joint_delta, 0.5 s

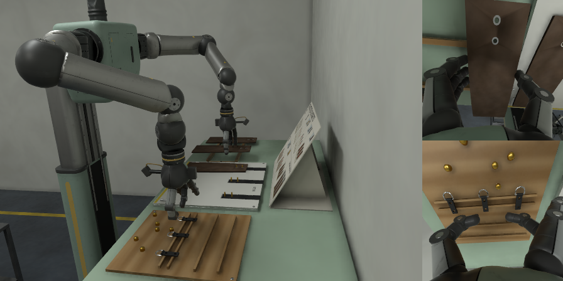R joints 84 69 -108 109 -68 -10 39, 431 -386 71, 0 0 -100, 1 100 0, 43, tips 0 -31 129, 23 101 131, 0 29 131, -23 102 129. L joints 90 45 -120 107 -62 -8 -120, 461 250 55, 0 1 -100, -1 -100 -1, 83, tips 0 50 145, 23 -49 147, 0 -50 147, -23 -51 146. Torso joints 859. Base. Camera 718 -1165 505, -22 94 -28, 98 21 -6

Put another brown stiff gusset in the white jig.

R499500499499502500499499t500500500i500502498m500500500r500500500 L464320555461459502650485t500487500i500506500m500507500r500509501 T501 B500500500
